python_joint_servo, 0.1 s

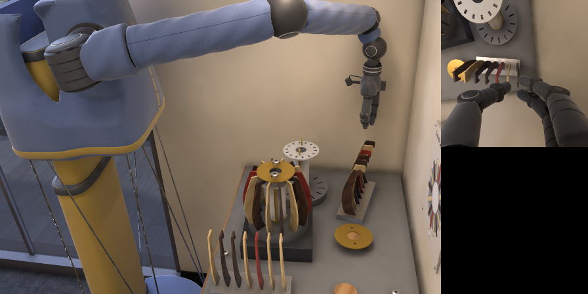R joints 99 -9 -118 56 -73 24 83, 891 182 288, -3 -4 -100, 30 95 -5, 12, tips 0 -18 176, 15 17 178, -15 16 178. Torso joints 889. Base. Camera 678 -1302 1071, -19 84 -51, 98 16 -10
arm.servo_j([1.728, -0.150, -2.062, 0.978, -1.269, 0.422, 1.448])
arm.gripper.move(0.012)
arm.move_thumb(0.000, -0.018, 0.176)
arm.move_index(0.015, 0.017, 0.178)
arm.move_middle(-0.015, 0.016, 0.178)
torso.move(0.889)
base.move(0.000, 0.000, 0.000)

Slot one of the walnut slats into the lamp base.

arm.servo_j([1.675, -0.189, -2.103, 0.890, -1.236, 0.413, 1.418])
arm.move_middle(-0.015, 0.017, 0.178)
torso.move(0.892)
base.move(0.000, 0.000, -0.001)
